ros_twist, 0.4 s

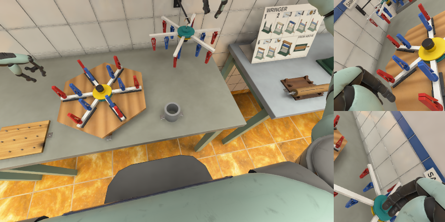R 581 -265 352, 0 0 -100, 82 57 0, 26, tips 13 20 105, 18 59 105, 3 59 105. L 539 384 205, 0 0 -100, -65 76 0, 13, tips 13 -22 104, 13 -57 106, 6 -37 62. Base. Camera 108 -13 587, 46 -11 -88, -19 -98 2

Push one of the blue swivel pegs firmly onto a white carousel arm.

right_twist: {linear: {x: 0.000, y: 0.000, z: 0.000}, angular: {x: 0.00, y: 0.00, z: 0.00}}
right_gripper: {position: 0.026}
right_thumb: {thumb_x: 0.000, thumb_y: 0.000, thumb_z: 0.000}
right_index: {index_x: 0.000, index_y: 0.000, index_z: 0.000}
right_middle: {middle_x: 0.000, middle_y: 0.000, middle_z: 0.000}
left_twist: {linear: {x: -0.043, y: -0.060, z: -0.006}, angular: {x: -0.01, y: 0.00, z: -0.71}}
left_gripper: {position: 0.012}
left_thumb: {thumb_x: 0.000, thumb_y: 0.000, thumb_z: 0.000}
left_index: {index_x: 0.000, index_y: 0.000, index_z: 0.000}
left_middle: {middle_x: 0.000, middle_y: 0.000, middle_z: 0.000}
cmd_vel: {linear: {x: 0.000, y: 0.000}, angular: {z: 0.000}}
